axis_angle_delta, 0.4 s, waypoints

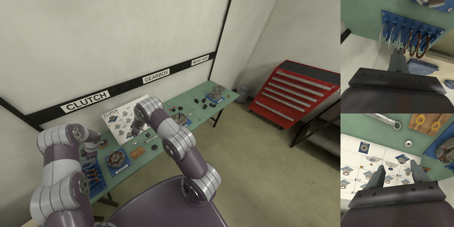R 583 -47 170, 44 11 -89, -60 77 -20, 69. L 521 295 160, 2 51 -86, -97 -19 -13, 2. Base. Camera 16 -36 897, 61 -32 -72, -47 -88 0

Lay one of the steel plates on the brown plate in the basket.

right position: 0.0 0.0 0.0; rotation: 0.92 0.07 0.38 0.4
left position: -0.6 -5.4 2.0; rotation: 0.13 -0.99 0.04 16.3; gripper: 0.0
base: 0.0 0.0 0.0
